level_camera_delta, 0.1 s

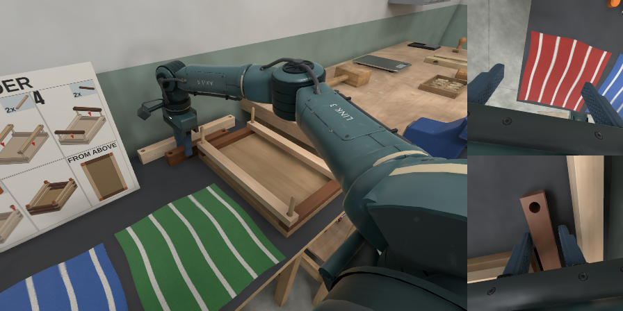R -143 393 540, 0 100 0, -63 0 78, 38. L -618 215 -62, 0 100 0, 78 0 63, 110. Base. Head -39 38. Camera 425, 0 61 79, 100 0 0

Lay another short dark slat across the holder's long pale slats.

R500499500500500500482
